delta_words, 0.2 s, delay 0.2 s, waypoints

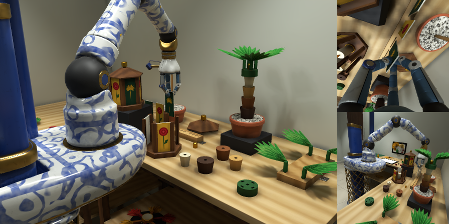R 0 312 1312, 1 100 1, 73 -1 68, 0, tips 0 -9 146, 6 5 146, -6 5 146. Base. Camera 1247, -1 29 96, 100 2 0

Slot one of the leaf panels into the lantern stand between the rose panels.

R left 18 up 65 near 65 tipaway 0 open 8t500516491i482488486m519487485 B500500500
